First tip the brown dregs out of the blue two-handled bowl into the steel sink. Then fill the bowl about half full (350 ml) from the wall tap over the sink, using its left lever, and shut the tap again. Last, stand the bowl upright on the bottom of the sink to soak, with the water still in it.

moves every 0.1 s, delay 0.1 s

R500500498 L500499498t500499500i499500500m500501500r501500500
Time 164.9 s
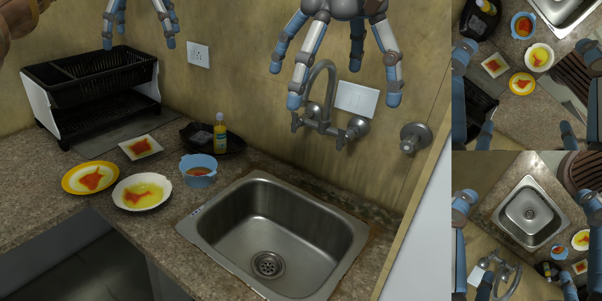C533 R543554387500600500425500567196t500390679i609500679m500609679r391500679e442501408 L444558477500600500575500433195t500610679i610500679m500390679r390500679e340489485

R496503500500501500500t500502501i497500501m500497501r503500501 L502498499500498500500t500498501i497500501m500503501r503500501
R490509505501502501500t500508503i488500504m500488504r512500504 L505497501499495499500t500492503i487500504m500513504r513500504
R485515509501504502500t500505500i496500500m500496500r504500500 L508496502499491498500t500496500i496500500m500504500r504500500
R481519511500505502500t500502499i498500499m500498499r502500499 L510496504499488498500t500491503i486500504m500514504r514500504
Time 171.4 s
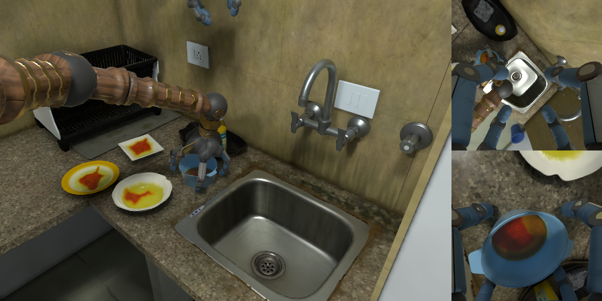C533 R474674483478596519494479598145t500419679i583500679m500583679r417500679e418561406 L494547499531595505561476576086t500553679i553500679m500447679r447500679e368489480

Ri488500500m500488500r512500500
Rt500502500i488500500m500488500r512500500
Rt500504500i488500500m500494500r512500500
Rt500509500i501500500m500502500r499500500
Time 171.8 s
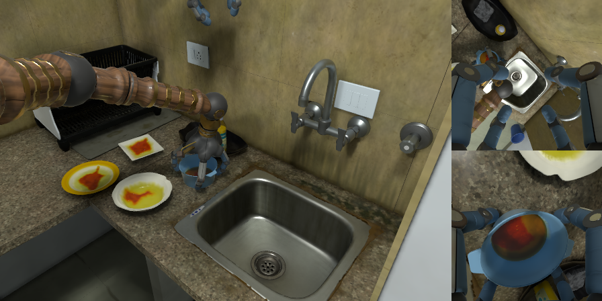C533 R474674483478596519494479598123t500427679i569500679m500570679r430500679e418561406 L494547499531595505561476576086t500553679i553500679m500447679r447500679e368489480

Rt500512500i501500500
Rt500503500i492500499m500491499r508501499
R500499498500500500500t500505499i484500498m500478498r518500498
Rt500509498i477500496m500470495r525500496
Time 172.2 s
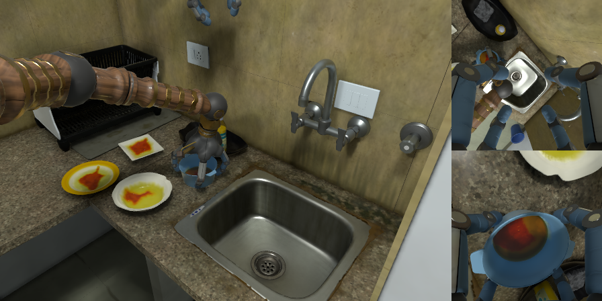C533 R474675483478596519494479598120t500433679i569500679m500573679r430500679e418562406 L494547499531595505561476576086t500553679i553500679m500447679r447500679e368489480

Rt500511498i479503497m500475496r524502496
Rt500512498i480504497r523503496
Rm499479497
Ri481504497
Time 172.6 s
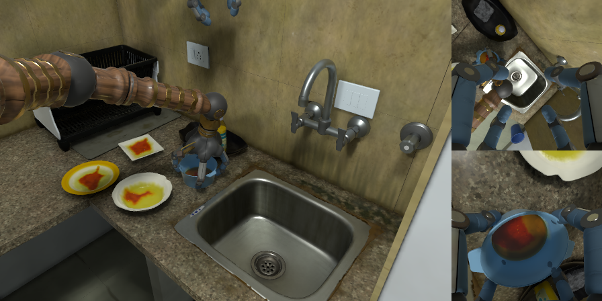C533 R474675483478596519494480598116t500432679i566498678m500568678r432498679e418562406 L494547499531595505561476576086t500553679i553500679m500447679r447500679e368489480

hold
R500497499 Lt500498500i497500500m500503500r503500500
R500492498 Lt500497499i494500498m500506498r506500498
R501486497i481505497r522504496 Lt500498500i497500500m500503500r503500500
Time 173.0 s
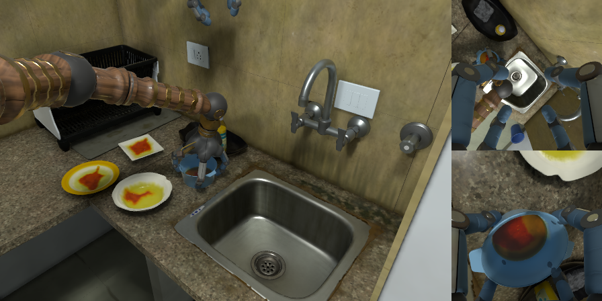C533 R474674483478596519494480598116t500432679i566499678m500568679r432498679e418561406 L494547499531595505561476576085t500552679i553500679m500447679r447500679e368489480

R502478496 Lt500497500i495500499m500505499r505500499
R505471493 Lt500490497i486500496m500514496r514500496
R509467489499500499500 Lt500497500i497500500m500503500r503500500
R513467484498499498500 Lt500498500i498500500m500502500r502500500
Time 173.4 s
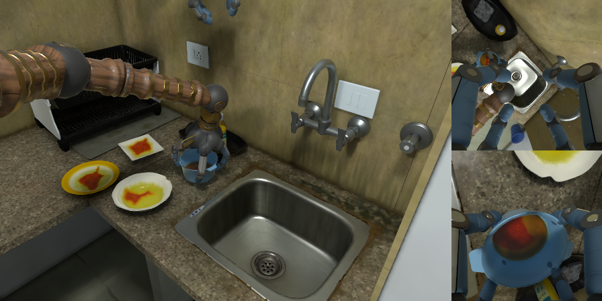C533 R475666482478596519494479598116t500433679i566499678m500568679r432499679e415556408 L494547499531595505561476576072t500547678i545500677m500455677r455500677e368489480

R519472478498498497500 Lt500491497i487500496m500513496r513500496
R524478473497498496500 Lt500498501i498500501m500502501r502500501
R528485468495498495500 Lt500499502i500500502m500500502r500500502
R531490465494498494500t500510498i482505497r522505496 Lt500501503i502500504m500498504r498500504
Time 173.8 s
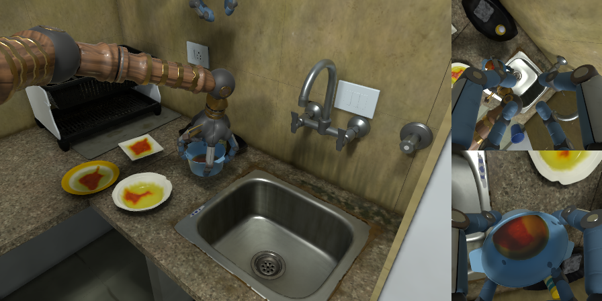C533 R483654473482597516491482598116t500433679i566499678m500568679r432499679e412550409 L494547499531595505561476576055t500539676i535500675m500465675r465500675e368489480

R532494463494498493500e506510499 Lt500497501
R532495463493498491500 Lt500495500i496500500m500504500r504500500
R531496464491498489500 Lt500495500i496500500m500504500r504500500
R530497465490499487500 Lt500496499i493500498m500507498r507500498
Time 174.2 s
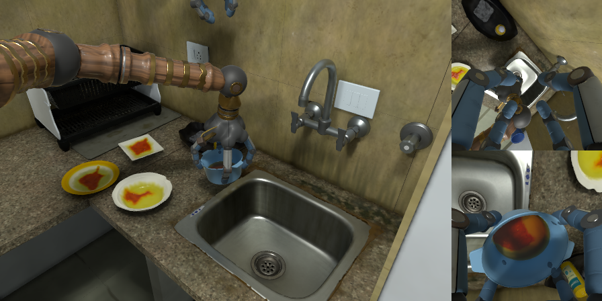C533 R497651458492599507487492599116t500433678i566500678m500569679r432499679e412552408 L494547499531595505561476576057t500539679i537500679m500463679r463500679e368489480

R529500465489500486500 Lt500487494i480500491m500520491r520500491
R530500465489500485500 Lt500496500i497500500m500503500r503500500
R530501465489500485500 Lt500494498i492500497m500508497r508500497
R530501465489500485500i483506497m499478497r522505496e498531489 L501500497t500505503i508500504m500492504r492500504
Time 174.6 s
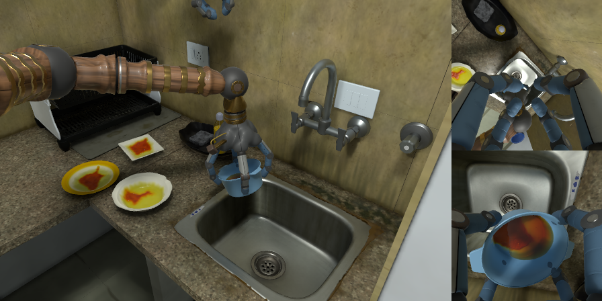C533 R511651442512599491486510599116t500433678i566500678m500569679r432499679e409559406 L494547499531595505561476576033t500528676i524500674m500476674r476500674e368489480

R528502468488500484500 L506504494t500499500i498500500m500502500r502500500
R525502471488500484500 L512509490t500503502i506500503m500494503r494500503
R521503476489500485500 L519515486t500501501i504500502m500496502r496500502
R517503481489500485500 L523519483500500500500
